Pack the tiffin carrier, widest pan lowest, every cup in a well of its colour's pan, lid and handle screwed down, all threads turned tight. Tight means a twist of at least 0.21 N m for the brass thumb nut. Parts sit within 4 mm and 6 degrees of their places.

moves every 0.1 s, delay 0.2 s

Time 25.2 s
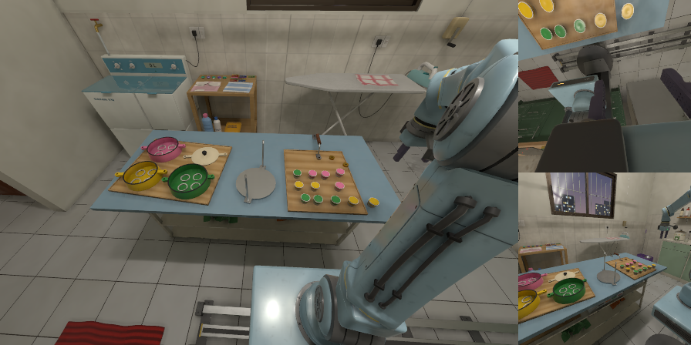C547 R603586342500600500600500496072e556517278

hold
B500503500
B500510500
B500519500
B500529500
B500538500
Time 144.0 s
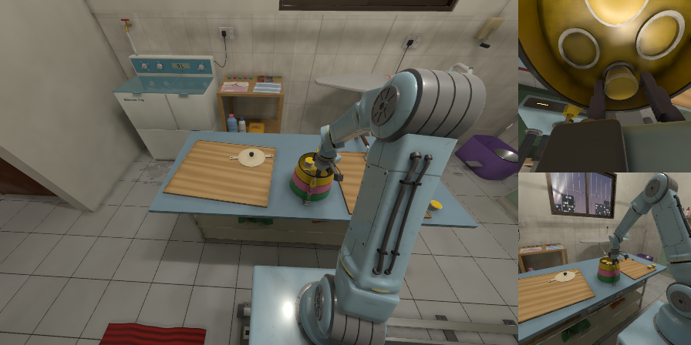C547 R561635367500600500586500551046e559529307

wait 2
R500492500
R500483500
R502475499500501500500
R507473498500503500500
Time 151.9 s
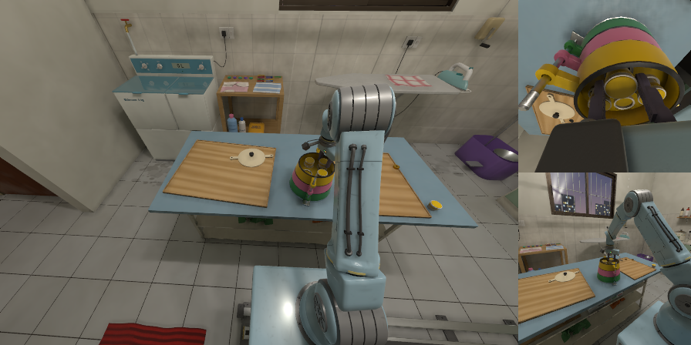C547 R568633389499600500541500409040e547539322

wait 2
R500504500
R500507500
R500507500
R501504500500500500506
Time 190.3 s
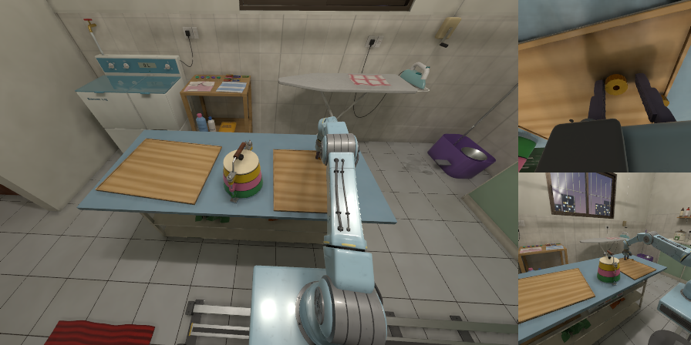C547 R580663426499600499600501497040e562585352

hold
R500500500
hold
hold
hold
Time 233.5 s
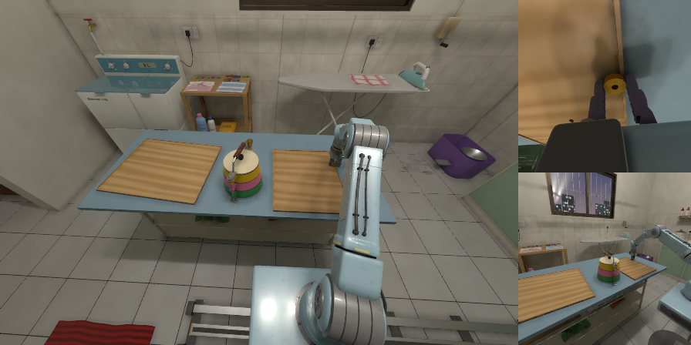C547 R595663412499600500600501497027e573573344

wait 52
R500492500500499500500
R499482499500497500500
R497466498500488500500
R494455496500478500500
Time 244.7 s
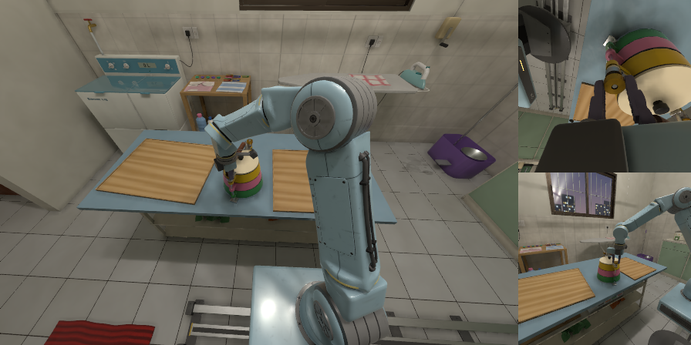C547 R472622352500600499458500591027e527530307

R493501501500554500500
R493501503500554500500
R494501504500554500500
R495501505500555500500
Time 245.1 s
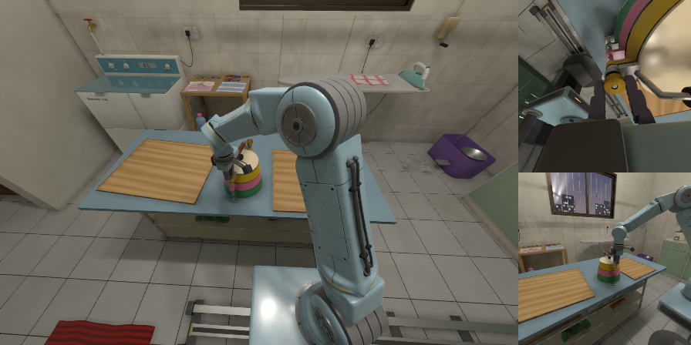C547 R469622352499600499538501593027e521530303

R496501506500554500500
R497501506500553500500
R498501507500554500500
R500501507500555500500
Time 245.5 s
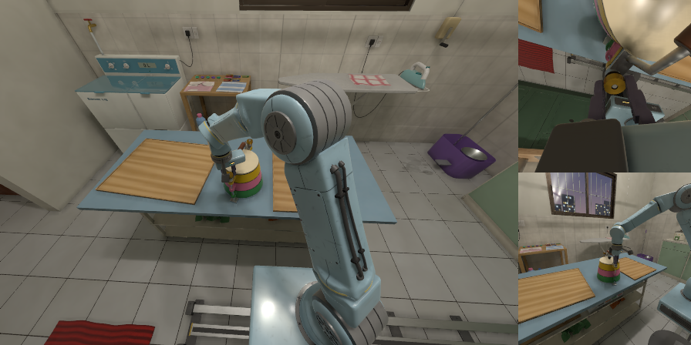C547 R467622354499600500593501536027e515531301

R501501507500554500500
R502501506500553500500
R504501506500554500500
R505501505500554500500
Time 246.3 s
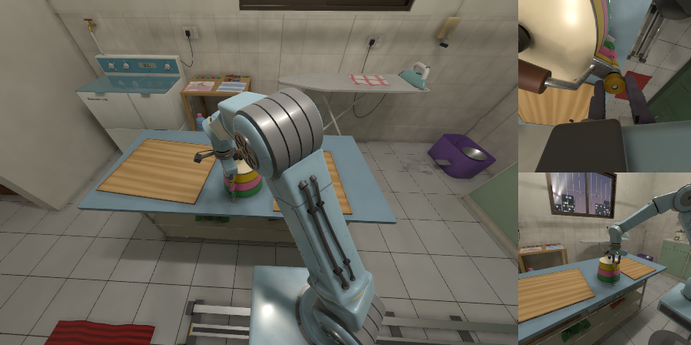C547 R469622358500600500530500405027e506532296

R506501498500552500500
R504501498500544500500
R503501498500535500500
R502501499500520500500
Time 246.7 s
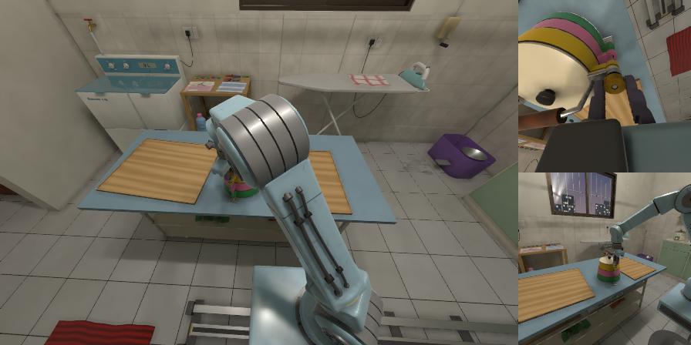C547 R472622358500600500453500412027e501533292

hold
R500501500
hold
R500501500500499500510
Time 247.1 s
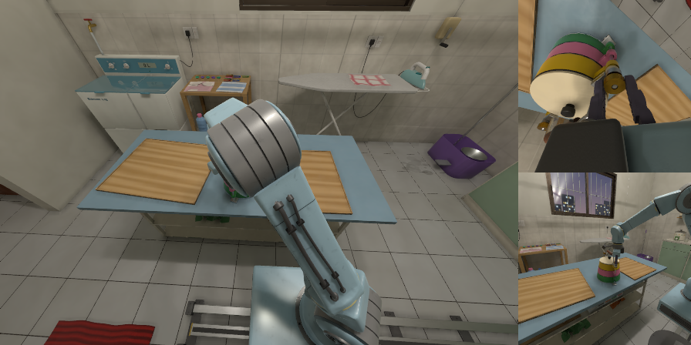C547 R473622358500600500426500432027e499534290

R500501500500499500506
hold
hold
R500500500500498500500
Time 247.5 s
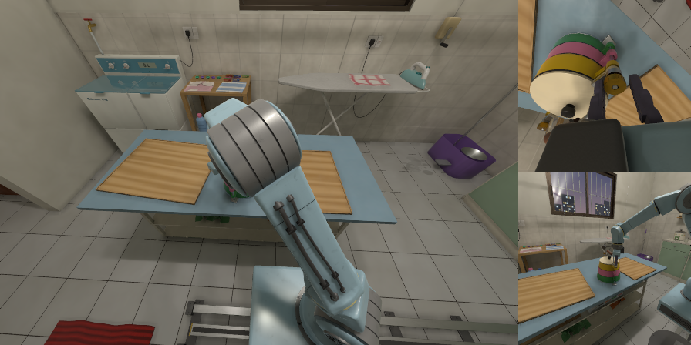C547 R473622358500600500427500432033e499534290

R499501502500487500500
R498501504500473500500
R496500505500459500500
R494500504500450500500
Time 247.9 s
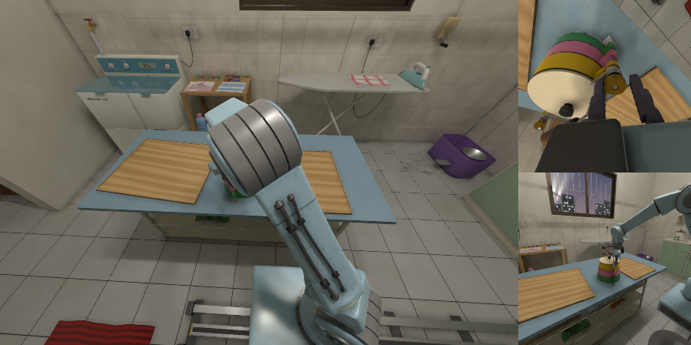C547 R473622358500600500432500426033e499534291

R493500502500447500500
R493500500500446500500
R493499499500446500500
R493500498499446500500
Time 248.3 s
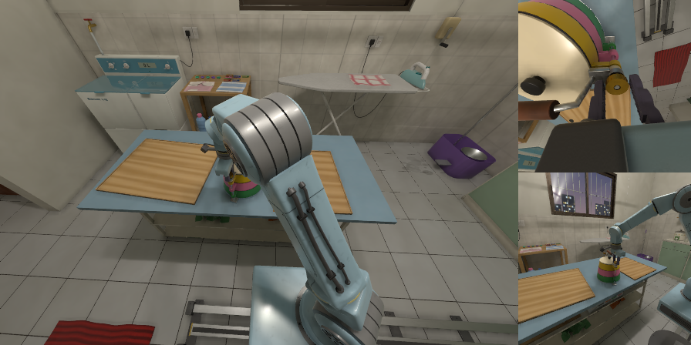C547 R470622359500600500495500400033e503533295

R493500496499446500500
R495500494500447500500
R496500493500447500500
R497500493500446500500
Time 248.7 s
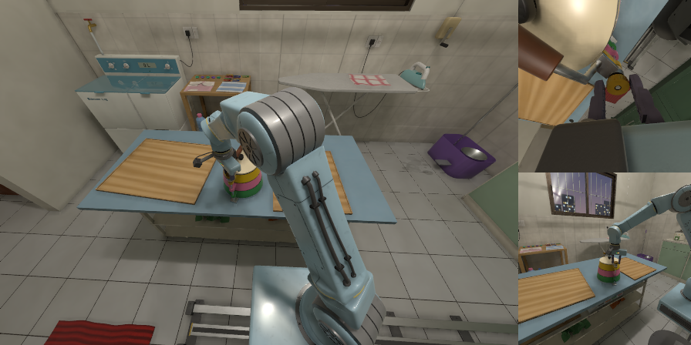C547 R467622358500600499570500428033e508533299

R499500493500446500500
R501500492500446500500
R502500493500446501500
R503500493500446501500
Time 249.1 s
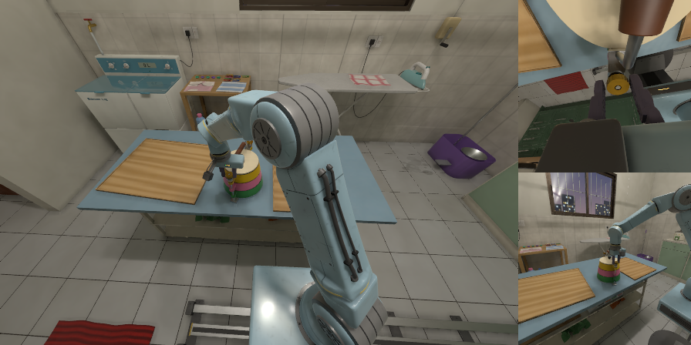C547 R466622355500600500600500501033e513532301

R504500494500447500500
R505500495500447500500
R507500496500446500500
R508500497500447500500
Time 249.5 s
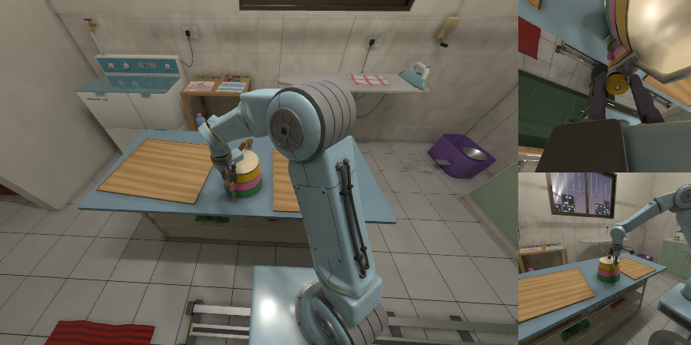C547 R467622352499600499568501574033e519530303

R507500499500447500500
R507500501500446500500
R507500502500446500500
R507500504500446500500
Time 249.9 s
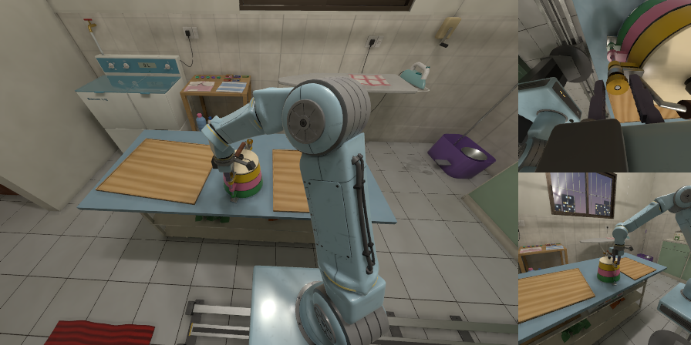C547 R471622351500600499493501600033e525530305

R506500505500446500500
R505500506500448501500
R502500506500456500500
R500500505500466500500
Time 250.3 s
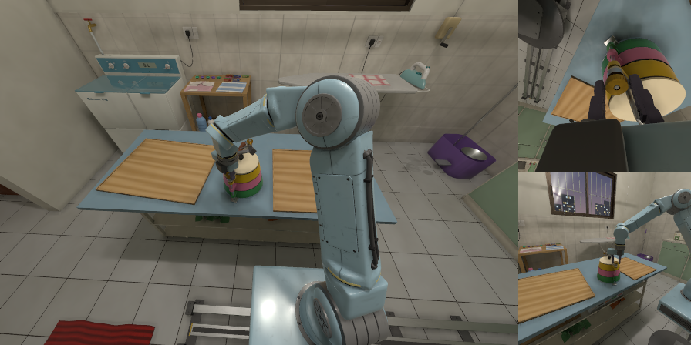C547 R473622352500600499422500563033e531531310

R499500503500481500500
R500500501499494500487
hold
R500500500500500500500
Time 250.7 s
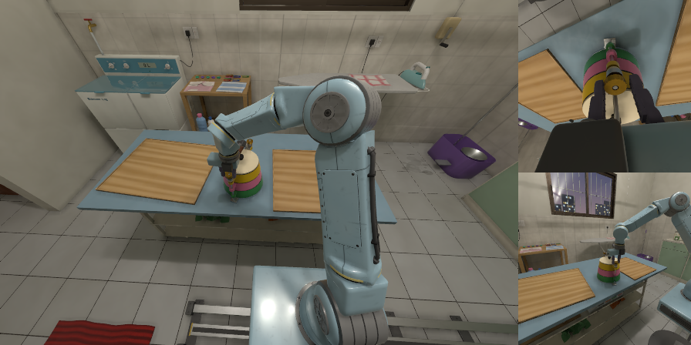C547 R474622355500600500401500517033e534533313

hold
hold
hold
R500500500500500500490
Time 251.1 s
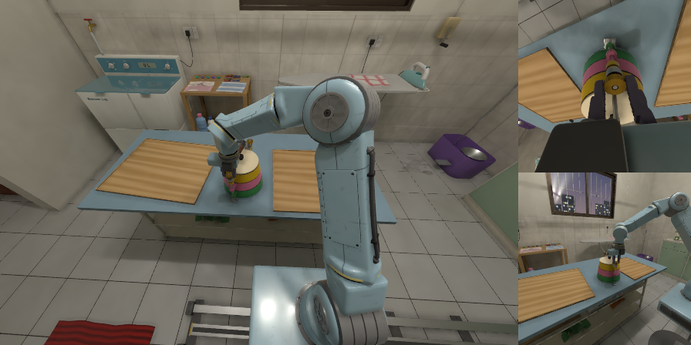C547 R474622355500600499401500516027e534533314

R500500500500502500500
R499500498500514500500
R498501497501528500500
R497501495501541500500
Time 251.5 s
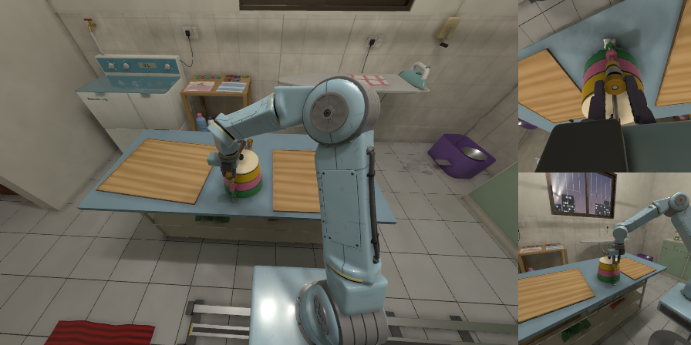C547 R474622354500600499402500520027e534533314

R496501495500549500500
R495501495500553500500
R494501496500554500500
R494501497500554500500
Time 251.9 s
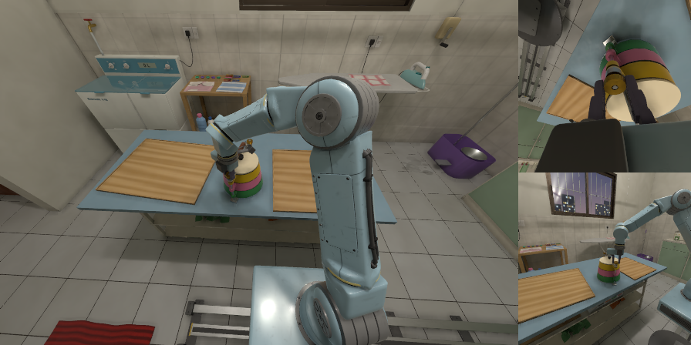C547 R473622353500600499433500575027e530531310

R493501499500554500500
R493501500500554500500
R493501501500554500500
R494501502500554500500
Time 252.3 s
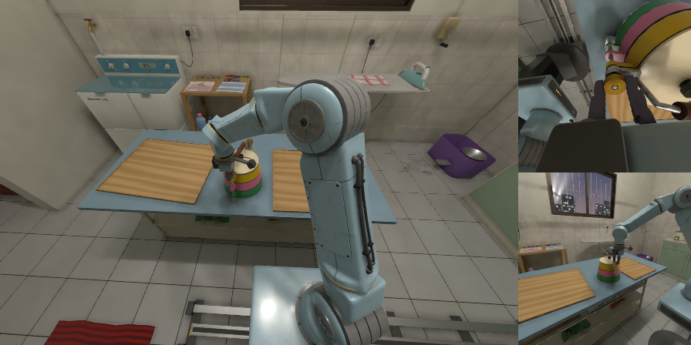C547 R470622352500600500509500600027e524530306

R494501503500554500500
R495501504500554500500
R496501505500554500500
R497501506500554500500
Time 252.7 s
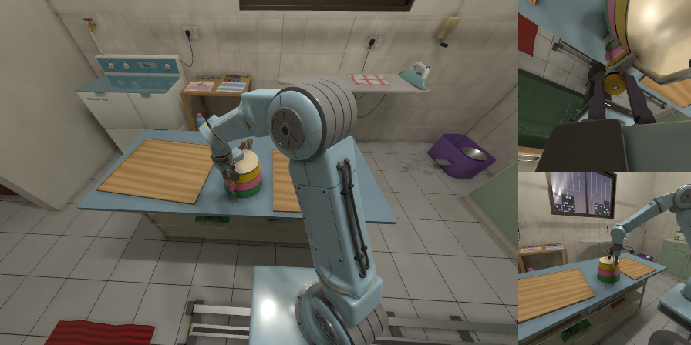C547 R468622353500600500578500562027e518531303

R499501506500554500500
R500501506500553500500
R501501506500554500500
R502501505500554500500
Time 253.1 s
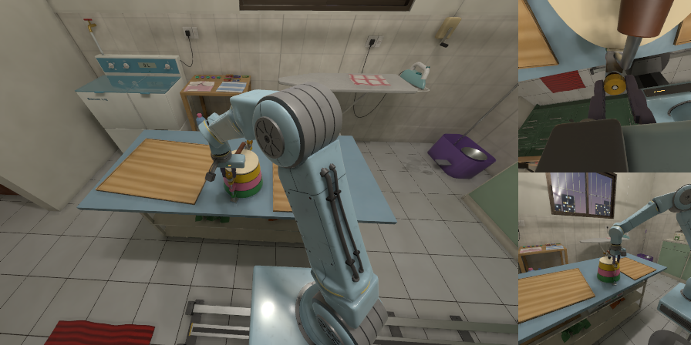C547 R467622356500600500599500486027e513531301

R503501505500554500500
R504501504500554500500e486503492
R505501503500554500500
R505501501500554500500
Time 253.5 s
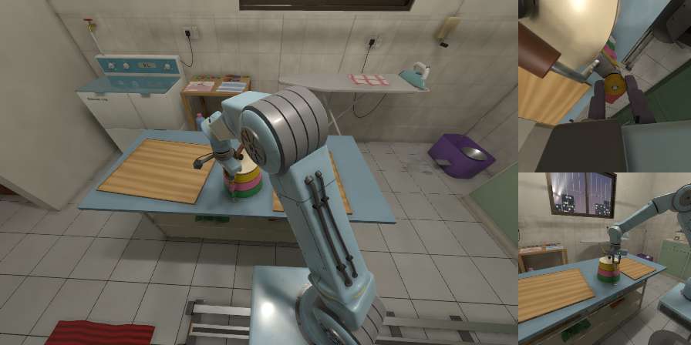C547 R468622358500600500558500418027e508532298

R506501500500554500500
R506501499500554500500
R505501498500552500500
R504501497500544500500
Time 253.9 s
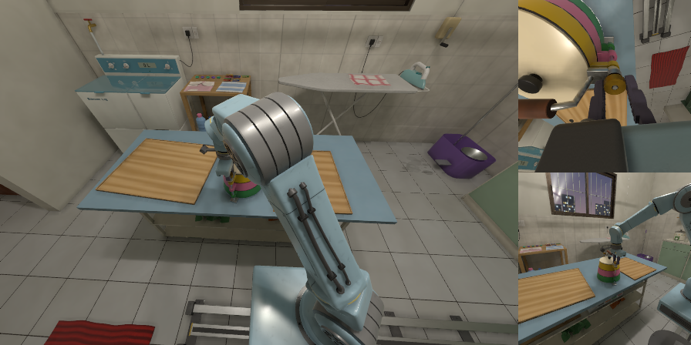C547 R471622358500600500479500402027e503533294

R503501497500535500500
R501501498500519500500
R500501499500507500500
hold
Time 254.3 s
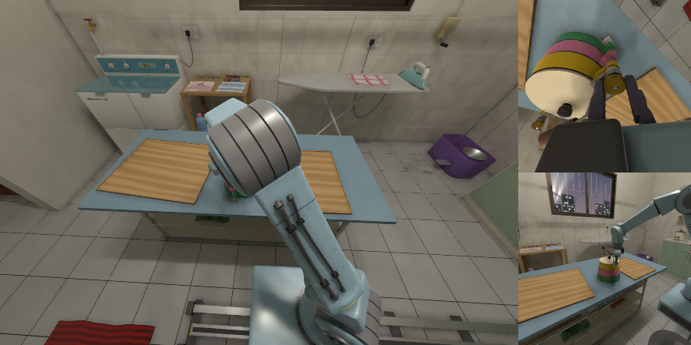C547 R473622358500600500428500431027e499534290

hold
R499501500500499500510
R499501500500499500506
hold
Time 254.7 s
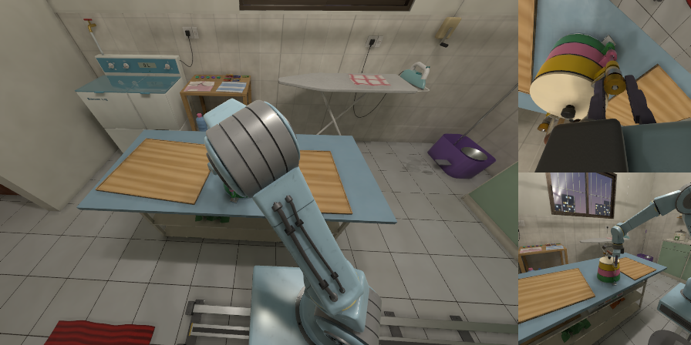C547 R473622357500600500426500433027e498534290

hold
R499500500500497500500
R499500502500486500500
R498500504500472500500
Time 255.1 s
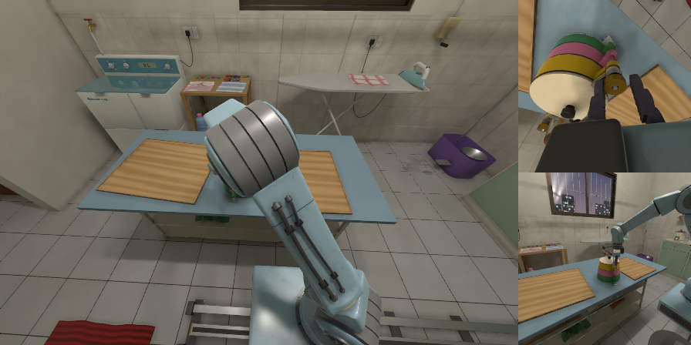C547 R473622358500600500426500432033e498534290

R496500504500459500500
R494500503499451500500
R493500502499447500500
R493500501500446501500
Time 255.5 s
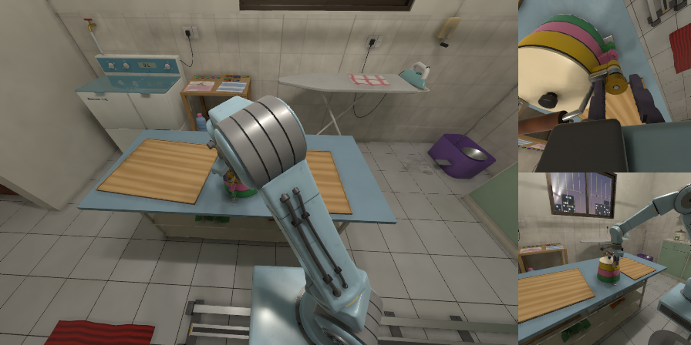C547 R471622359500600500466500406033e501533292

R493500499500446501500
R494500497500447500500
R494500496500446500500
R495499495500447500500
